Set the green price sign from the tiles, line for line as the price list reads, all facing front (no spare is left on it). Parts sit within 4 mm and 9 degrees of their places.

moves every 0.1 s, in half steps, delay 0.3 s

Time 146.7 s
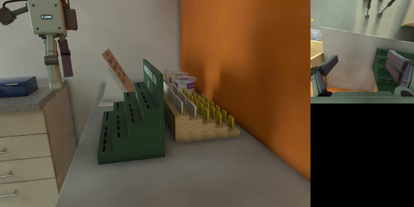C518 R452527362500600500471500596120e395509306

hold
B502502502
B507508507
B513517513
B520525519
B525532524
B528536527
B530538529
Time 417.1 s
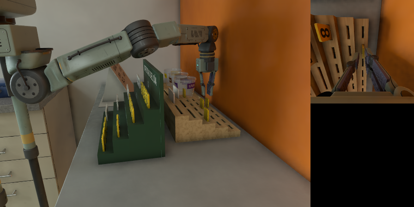C518 R556571500502600500599498513016e489511438

hold
hold
hold
R500500500500500500484
hold
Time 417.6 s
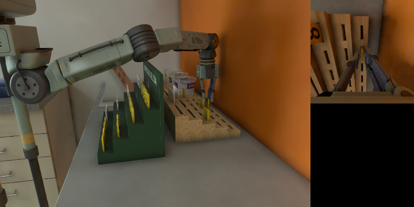C518 R557578500502600500599498513016e490514438

hold
hold
hold
hold
hold
hold
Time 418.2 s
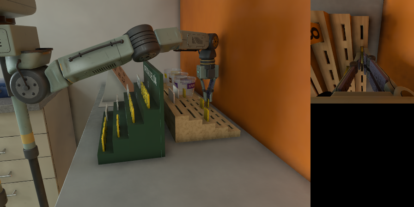C518 R557578500502600500599498513005e490514437

hold
R500496500
R500492500
R500478500
R500460500
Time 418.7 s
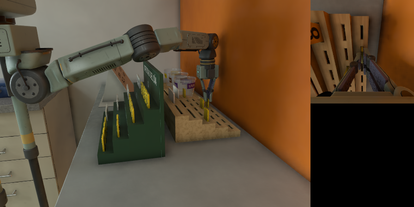C518 R557578500502600500599498513004e490514437

R500438500
R498426502
R489436506
R473450513500506500500
R443448529500526502500e489474485
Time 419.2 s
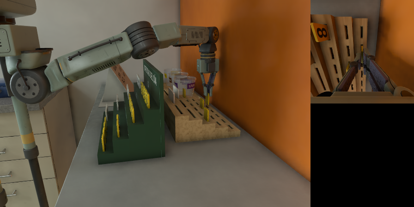C518 R557569500502600500599498513004e489510439

R414438541500548502500e492480478
R397438542500560502500e494484472
R394442537502564502500e495484474
R398450530502564502500e496488481
R399454524502564502500e495492483
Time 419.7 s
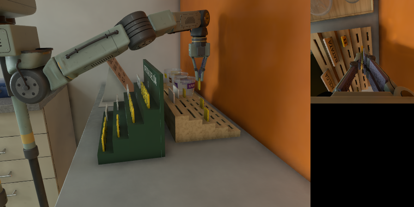C518 R545553505502600500600498495004e486503437

R396458517502564502500e495488485
R398462509501564504500e495488485
R398464501501564504500e494486480
R399468493500564502500e492488478
R401472483500564502500e493490474
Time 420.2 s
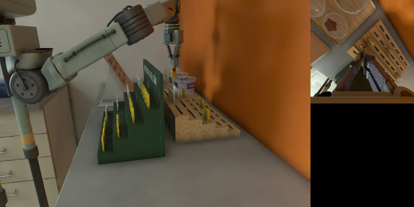C518 R517540513503600501580498440004e484499430

R406476472501564504500e494494468
R410480461501564504500e492492460
R415484449499564504500e493496454
R421490436499566504500e492500443
R430496426499564504500e484496431
